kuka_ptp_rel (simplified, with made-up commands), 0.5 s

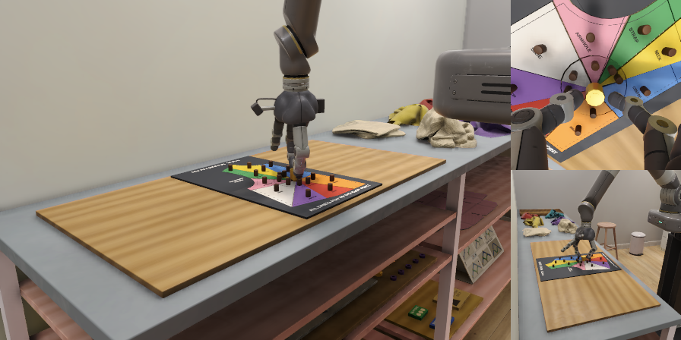R joints -19 47 -22 109 23 32 -2, 584 1 55, 5 -3 -100, 86 -50 6, 33, tips 0 -29 175, 30 125 157, 0 27 179, -30 124 157. Torso joints 808. Base. Camera -153 670 315, 77 -58 -26, -60 -80 -3

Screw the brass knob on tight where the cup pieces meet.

PTP_REL {A1 15.57, A2 -2.19, A3 16.96, A4 -0.04, A5 -18.97, A6 -2.96, A7 -42.69}
